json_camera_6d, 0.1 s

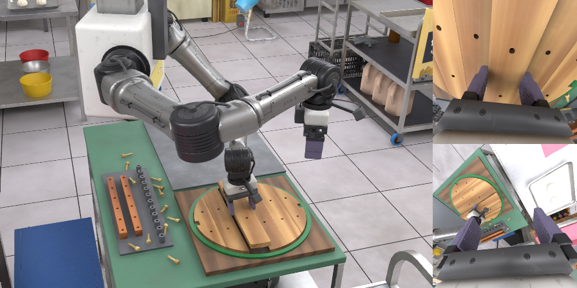R 231 -4 1392, -1 86 51, -10 50 -86, 94. L 77 192 1780, 9 84 53, -96 22 -20, 57. Base. Camera 1982, 1 -86 -51
{"right": {"position": [0.231, -0.004, 1.392], "rotation": [0.995, 0.062, -0.079, -0.100, 0.504, -0.858], "gripper": 0.094}, "left": {"position": [0.077, 0.192, 1.780], "rotation": [0.282, 0.487, -0.827, -0.955, 0.222, -0.196], "gripper": 0.057}, "base": [0.000, 0.000, 0.000]}

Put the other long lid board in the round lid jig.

{"right": {"position": [0.231, -0.004, 1.391], "rotation": [0.995, 0.062, -0.079, -0.100, 0.504, -0.858], "gripper": 0.094}, "left": {"position": [0.078, 0.195, 1.781], "rotation": [0.282, 0.494, -0.823, -0.955, 0.224, -0.193], "gripper": 0.047}, "base": [0.000, 0.000, 0.000]}
